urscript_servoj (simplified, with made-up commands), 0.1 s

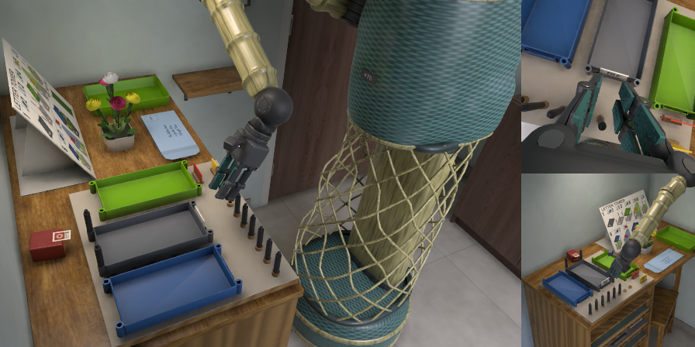R joints 111 14 59 113 68 65 110, 701 87 133, 49 -3 -87, -7 -100 0, 27. Torso joints 774. Base. Camera 1110 805 838, -46 -64 -62, -85 52 8
servoj([1.9450, 0.2514, 1.0225, 1.9787, 1.1954, 1.1344, 1.9159])
rq_move(194)
set_torso([0.774])
set_base([0.000, 0.000, 0.0000])

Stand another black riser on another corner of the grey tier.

servoj([1.9165, 0.2416, 1.0017, 2.0427, 1.1464, 1.1499, 2.0041])
set_base([0.000, 0.000, -0.0002])
